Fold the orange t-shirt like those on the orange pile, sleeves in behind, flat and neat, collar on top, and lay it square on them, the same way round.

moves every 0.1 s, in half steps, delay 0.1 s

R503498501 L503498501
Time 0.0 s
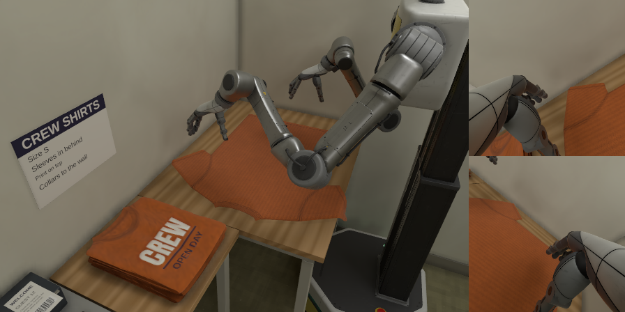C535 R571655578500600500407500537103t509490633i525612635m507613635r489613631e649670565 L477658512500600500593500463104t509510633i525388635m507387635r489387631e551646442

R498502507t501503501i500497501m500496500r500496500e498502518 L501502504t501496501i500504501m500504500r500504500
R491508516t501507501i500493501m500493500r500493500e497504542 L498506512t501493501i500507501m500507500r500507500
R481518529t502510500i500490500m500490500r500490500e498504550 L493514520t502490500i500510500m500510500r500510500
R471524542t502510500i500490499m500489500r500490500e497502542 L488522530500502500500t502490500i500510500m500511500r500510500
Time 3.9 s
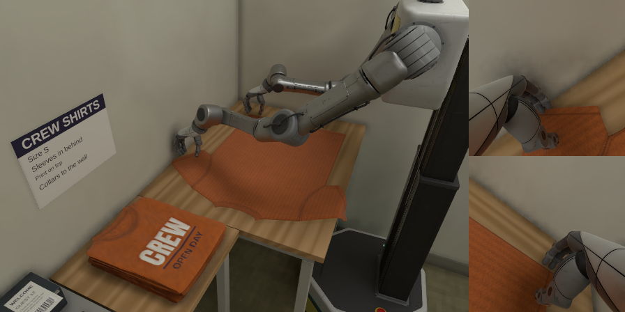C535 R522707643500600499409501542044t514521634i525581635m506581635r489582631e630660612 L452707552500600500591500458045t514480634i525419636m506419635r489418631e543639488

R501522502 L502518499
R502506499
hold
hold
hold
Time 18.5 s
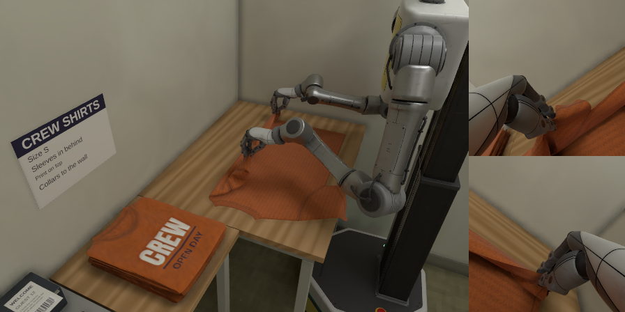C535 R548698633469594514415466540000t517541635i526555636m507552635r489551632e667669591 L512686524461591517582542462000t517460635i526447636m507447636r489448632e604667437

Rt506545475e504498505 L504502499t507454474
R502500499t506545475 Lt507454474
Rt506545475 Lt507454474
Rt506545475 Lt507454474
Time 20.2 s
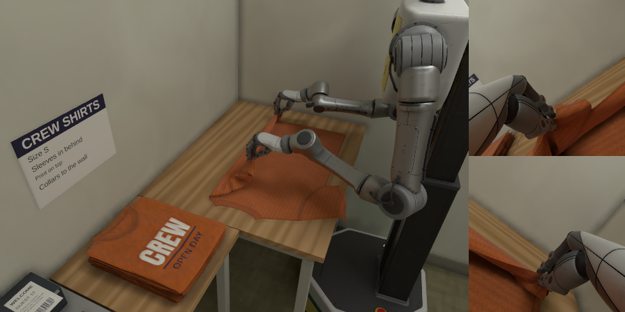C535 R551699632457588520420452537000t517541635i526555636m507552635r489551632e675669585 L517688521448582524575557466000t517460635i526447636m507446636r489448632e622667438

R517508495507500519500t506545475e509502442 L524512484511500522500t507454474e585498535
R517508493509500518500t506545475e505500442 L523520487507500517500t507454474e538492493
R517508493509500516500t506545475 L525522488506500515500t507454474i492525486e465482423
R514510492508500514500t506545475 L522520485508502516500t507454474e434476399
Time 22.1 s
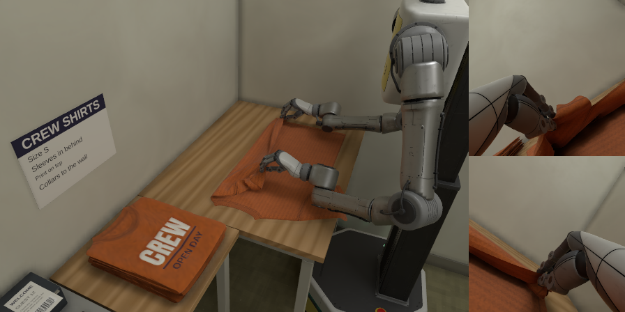C535 R558704630435570530437428529000t517541635i526555636m507552636r489551632e674668560 L527697515428560534555580475000t517460635i526446636m507446637r489448632e617660419

Rt506545475 Lt507455475
Rt506545475 Lt507455475
Rt506545475 Lt507455475
R500500500t506545475 L500500500t507455475
R494500502t506545475 L494502502t507455475
R487500505501500502500t506545475e493502514 L490506506t507455475
R481502507501500504500t506545475e487504516 L487508510t507455475
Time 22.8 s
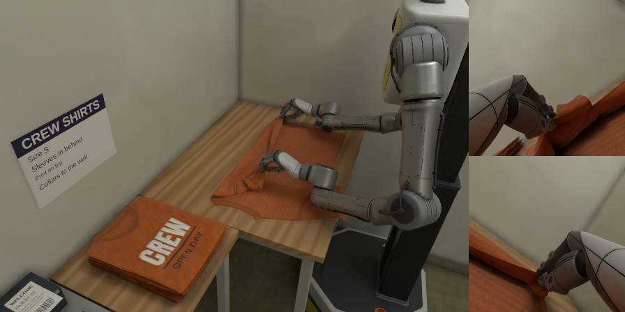C535 R556704631435569531437428529000t517541635i526555636m507552636r489551632e673669561 L525698515427560534554580475000t517460635i526446636m507446637r489448632e615661420

R477502507501498504500t506545475e478506511 L485510510497500499500t507455475
R478502511501500504500t506545475e476506510 L483510511t507455475
R480502508501500504500t506545475e478504509 L482508509t507455475
R481500507t506545475 L486508508t507455475
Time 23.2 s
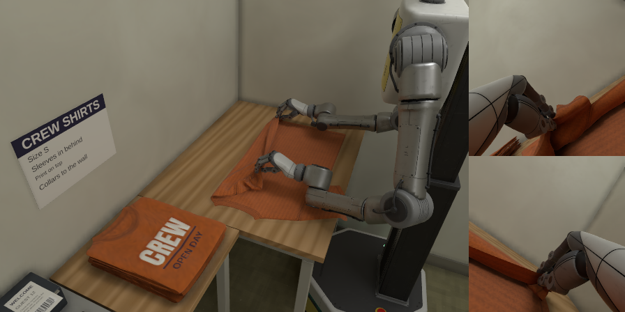C535 R551705633432567531439426528000t517541635i526555636m507553636r489551632e669670564 L521700517428561533555580474000t517460635i526446636m507446637r489448632e612662423

R487500505501500502500t506545475 L490508506t507455475
Rt506545475 Lt507455475
Rt506545475 Lt507455475
R503498501t506545475 Lt507455475
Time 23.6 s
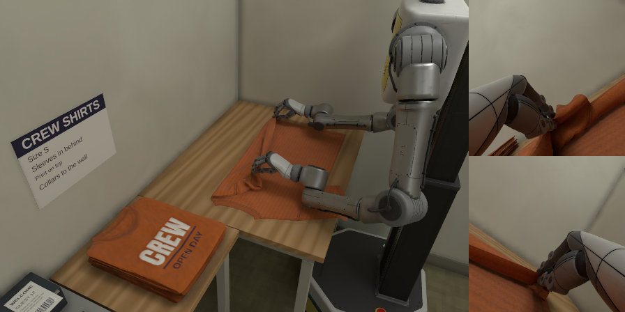C535 R549705633432566531440425528000t517541635i526555636m507553636r489551632e667670564 L520701518428561533555579474000t517460635i526446636m507446637r489448632e610663424

Rt506545475 Lt507455475
Rt506545475 Lt507455475
Rt506545475 Lt507455475
Rt506545475 Lt507455475
Rt506545475 Lt507455475
Rt506545475 Lt507455475
Rt506545475 Lt507455475
Rt506545475 Lt507455475
R504498499t506545475 L504498499t507455475
R511498496t506545475 L509498496t507455475
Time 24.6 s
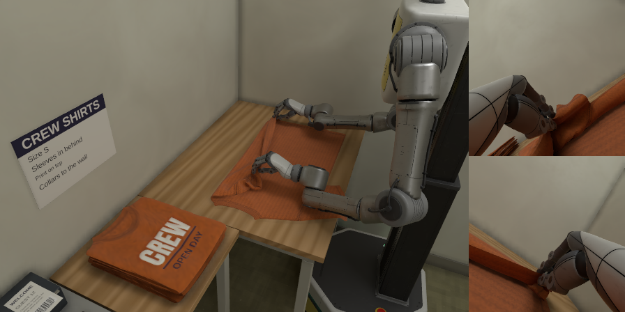C535 R549705633432566531440425528000t517541635i526555636m507553636r489551632e667670564 L520701518428561533555579474000t517460635i526446636m507446637r489448632e611662424

R517500493501500502500t506545475 L517498493t507455475
R520500492t506545475 L520498492t507455475
R519498493t506545475 L517496493t507455475
R511498496t506545475 L509498496t507455475
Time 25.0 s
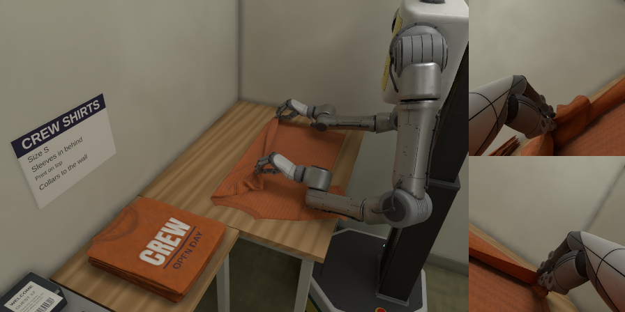C535 R553705632432566531440425528000t517541635i526555636m507553636r489551632e670669563 L523701517428561533555579474000t517460635i526446636m507446637r489448632e613662422

Rt506545475 Lt507455475
Rt506545475 Lt507455475
Rt506544475 Lt507455475
Rt506544475 Lt507455475
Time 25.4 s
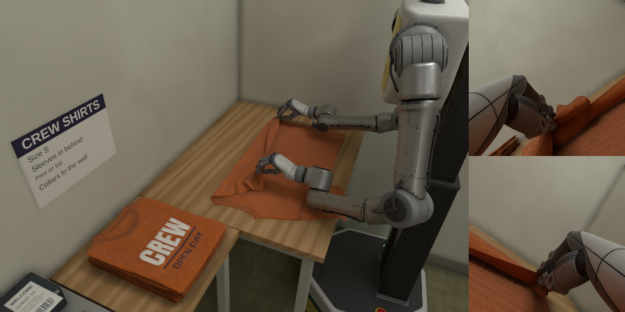C535 R553705632432566531440425528000t517541635i526555636m507553636r489551632e670669563 L524701517428561533555579474000t517460635i526446636m507446637r489448632e613662422

Rt506545475 Lt507455475
Rt506545475 Lt507455475
Rt506542477i493476488m499488493r500502500e504500505 Lt506457477i493524488m498514492r500499500
Rt502525489i496489495m500499497r500509501 Lt503474488i497510495m499502496r499491501
Rt499498498i500510500m501514500r500517501 Lt499501497i500488500m499488498r500485500
R504500500t497484500i500518499m502524502r500519501 L504498499t498514499i501481500m499482499r500483500
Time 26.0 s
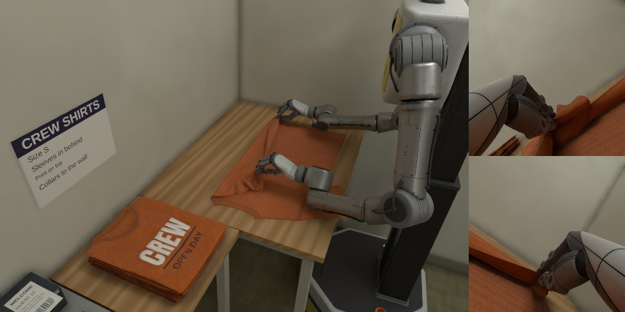C535 R553705632431566531440425528000t517542635i526556636m505553635r489554632e671669563 L524701517428561533555579474000t517459635i526446636m507445636r489446632e613662422

Rt497480500i499517498m501520500r500511499 L506498498t497518500i499479500m500483499r500490499
R506498498i499513499r500509499 Li499487499m500488500r500490500
R506498498499500498500t499495500i499504500m500502499e509498501 L506498500t499505500i499496499m500496500
R507498497t500500501e510498503 L507496497499498498500i500501500m500499501
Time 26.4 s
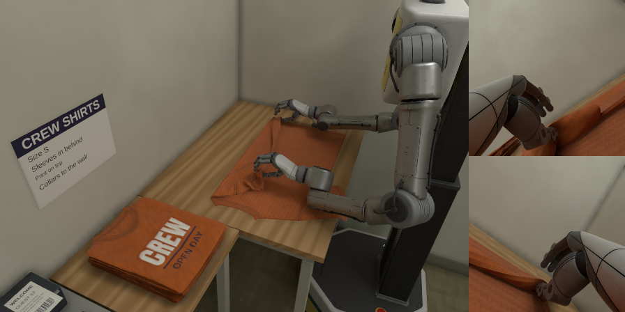C535 R553705631432566531440425528034t514525634i525576635m507576635r489573632e672669563 L524701516428561533555580474034t514475634i525424635m507425635r489427631e613661422

R507496497e508498499 L509496496t500499501
R509498496t500501500e507498495 L509498496
R509498496501500497500e509498494 L509498496t500499500
R511496496 L509498496
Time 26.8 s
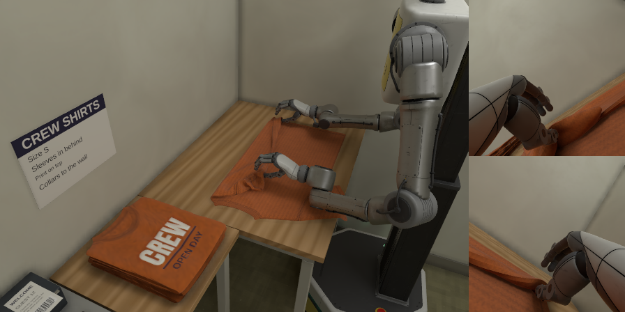C535 R555705631432567531439425528033t515526634i524575635m507575635r489576632e674669563 L526701516428561532556579475033t514474635i525425635m507425635r489425632e615661421

R511494496 L509496496
R511496496 L512496497501500497500
R511496496497500499500 L512496497
R511494496496500495500 L511494496499500496500
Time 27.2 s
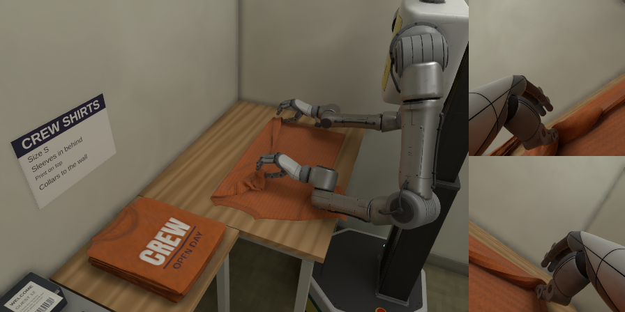C535 R557704630433567531439426528033t515526634i524575635m507575635r489576632e676668562 L528701515429562533557578475032t515473634i525425635m507425635r489425632e617661420

R513492495498500494500 L511492496495500493500
R514492492498500494500 L513490495497500493500
R514490492498500494500 L515490494497500493500e530498501
R516488492497500493500 L515488494498500494500e533498502
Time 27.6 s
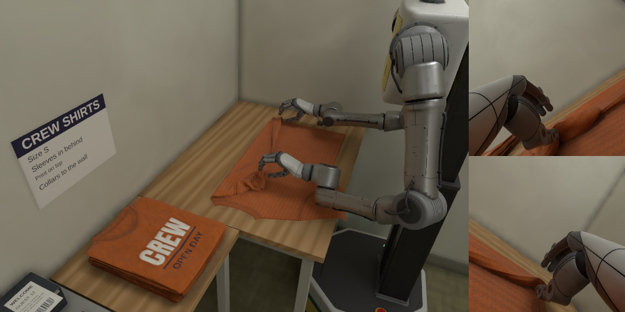C535 R559703628436571530436429529033t515526634i524575635m507575635r489576632e678668560 L530699514432566531560575473032t515473634i525425635m507425635r489425632e622660420

R518486491497500493500 L517486493497500493500
R518484491496500495500 L517484493495500493500
R518484491496500495500 L519484493495500493500
R520482490498500494500 L518484491497500493500
